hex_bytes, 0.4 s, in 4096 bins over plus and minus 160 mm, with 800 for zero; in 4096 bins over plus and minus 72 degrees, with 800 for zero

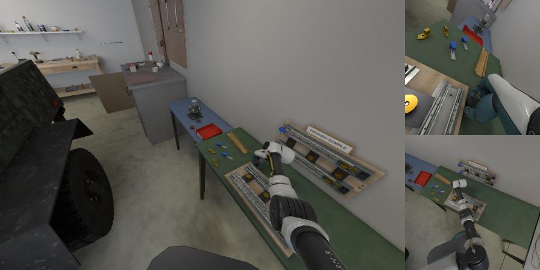R 333 673 524, 0 100 0, -33 0 94, 14, tips 15 27 124, 15 67 126, 7 43 75, -10 40 66, -21 39 59. Base. Camera 698, 0 64 77, 100 0 0

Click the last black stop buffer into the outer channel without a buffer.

7FC7FA80B802806800DF080181F8008017DA800800800800800800800800800800800800800
